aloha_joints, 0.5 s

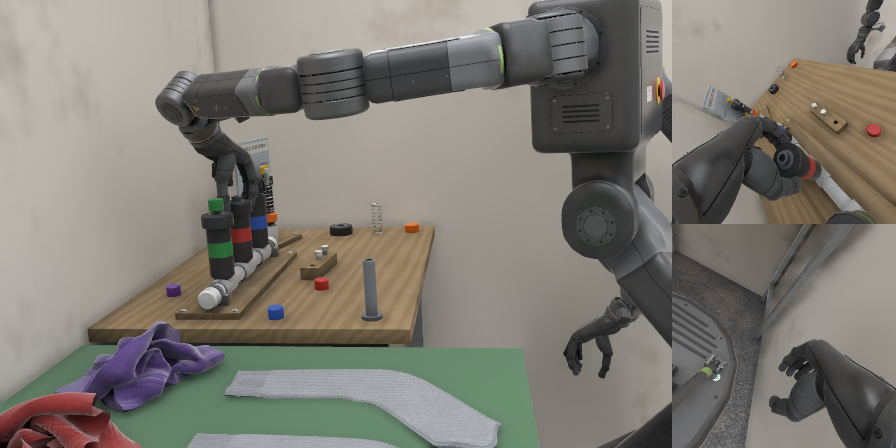R joints -41 14 -6 74 32 7 -17, 59 -280 477, 0 0 -100, 100 0 0, 40, tips 15 20 124, 21 74 126, 4 75 125, -12 75 122, -28 77 109. L joints 84 42 -82 49 121 -83 -83, 563 302 956, 0 0 -100, -5 100 0, 51, tips 16 -13 125, 24 -78 125, 6 -79 125, -10 -43 56, -22 -41 51. Torso joints 312. Base. Camera -282 1353 1180, 51 -84 -20, -86 -51 -6
[1.465, 0.726, -1.440, 0.851, 2.111, -1.443, -1.456, 0.53, 0.016, -0.013, 0.125, 0.024, -0.078, 0.125, 0.006, -0.079, 0.125, -0.010, -0.043, 0.056, -0.022, -0.041, 0.051, -0.708, 0.241, -0.108, 1.288, 0.558, 0.116, -0.299, 0.41, 0.015, 0.020, 0.124, 0.021, 0.074, 0.126, 0.004, 0.075, 0.125, -0.012, 0.075, 0.122, -0.028, 0.077, 0.109, 0.312, 0.000, 0.000, 0.000]

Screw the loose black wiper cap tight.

[1.500, 0.948, -1.552, 1.290, 1.931, -0.969, -0.701, 0.61, 0.015, -0.010, 0.125, 0.024, -0.083, 0.125, 0.006, -0.084, 0.125, -0.010, -0.042, 0.063, -0.021, -0.039, 0.057, -0.708, 0.242, -0.109, 1.287, 0.558, 0.117, -0.298, 0.41, 0.015, 0.020, 0.124, 0.021, 0.075, 0.126, 0.004, 0.074, 0.125, -0.012, 0.075, 0.122, -0.028, 0.077, 0.109, 0.312, 0.000, 0.000, 0.000]
